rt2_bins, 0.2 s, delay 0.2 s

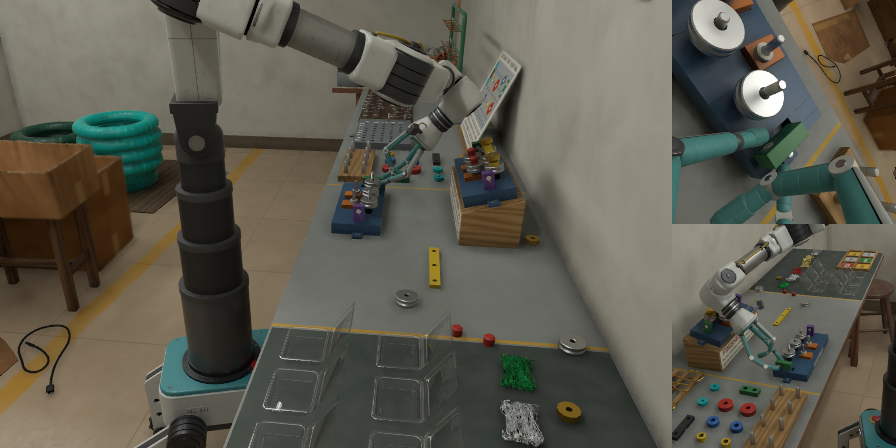R 427 144 49, -65 22 -72, -7 94 35, 47, tips 0 -22 199, -39 -22 138, -20 11 199. Base. Camera 102 -1157 544, 15 89 -42, 99 -16 0

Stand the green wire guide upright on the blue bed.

0 128 128 128 128 128 128 192 128 129 128 128 128 126 129 127 128 128 128 128
